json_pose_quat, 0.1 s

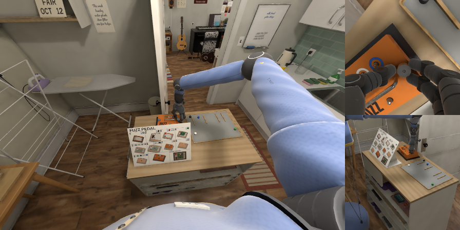R 820 -155 81, 0 0 -100, -75 -66 0, 21, tips 0 -24 176, 15 20 178, -15 18 177. Base. Camera 138 -16 869, 68 -9 -73, -13 -99 0
{"arm": {"position": [0.820, -0.155, 0.081], "rotation": [0.000, -0.912, 0.411, 0.001], "gripper": 0.021, "thumb": [0.000, -0.024, 0.176], "index": [0.015, 0.020, 0.178], "middle": [-0.015, 0.018, 0.177]}, "base": [0.000, 0.000, 0.000]}

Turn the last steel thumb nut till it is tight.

{"arm": {"position": [0.819, -0.154, 0.080], "rotation": [0.000, -0.948, 0.318, 0.002], "gripper": 0.020, "thumb": [0.000, -0.021, 0.175], "index": [0.015, 0.018, 0.177], "middle": [-0.015, 0.016, 0.177]}}
